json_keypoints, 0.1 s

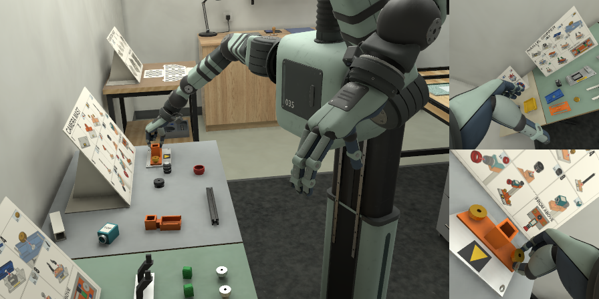R 254 -695 29, 1 0 -100, 92 -38 1, 9, tips 9 23 103, 13 54 105, 5 37 61, -8 35 53. L 396 395 442, 0 0 -100, -100 0 0, 81, tips 13 10 103, 18 -89 104, 3 -89 105, -11 -90 102. Base. Camera 750 775 710, -43 -80 -42, -87 49 -3
{"right": {"points": [252.8, -695.1, 149.4, 240.5, -689.4, 29.3, 267.4, -700.5, 29.5], "thumb": [8.9, 23.5, 103.5], "index": [13.2, 53.5, 105.0], "middle": [5.3, 36.9, 61.2], "ring": [-8.2, 34.8, 53.3]}, "left": {"points": [396.6, 394.5, 562.5, 346.1, 394.6, 442.6, 446.7, 394.6, 442.4], "thumb": [12.6, 10.3, 103.3], "index": [17.7, -89.0, 104.3], "middle": [3.4, -89.5, 105.3], "ring": [-10.5, -90.1, 102.1]}, "base": [0.0, 0.0, 0.000]}

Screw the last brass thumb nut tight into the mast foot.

{"right": {"points": [253.3, -693.3, 149.7, 237.7, -686.0, 29.5, 271.0, -699.8, 29.8], "thumb": [15.0, 17.4, 104.0], "index": [12.0, 58.6, 105.2], "middle": [5.3, 36.8, 61.2], "ring": [-8.2, 34.8, 52.9]}, "left": {"points": [396.9, 395.7, 562.0, 346.3, 395.7, 442.1, 446.9, 395.7, 441.9]}, "base": [-0.1, 0.1, 0.000]}
